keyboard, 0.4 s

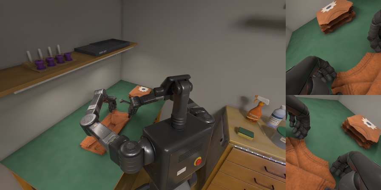R -46 759 913, -17 98 -4, 4 5 100, 34, tips 15 22 124, 21 71 125, 4 71 125, -12 72 122, -28 73 109. L -191 758 962, 11 99 -10, -34 -6 -94, 34, tips 15 -22 124, 21 -71 125, 4 -71 125, -12 -72 122, -28 -74 109. Base. Camera 776, 4 52 85, 100 -8 0

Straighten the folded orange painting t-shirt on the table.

R> f1 s3 x9 thumb 0 5 0 index 0 -4 0 middle 0 -4 0 ring 0 -6 0 little 0 -5 0 L> a1 s3 x10 thumb 0 -5 0 index 0 4 0 middle 0 6 0 ring 0 6 0 little 0 5 0
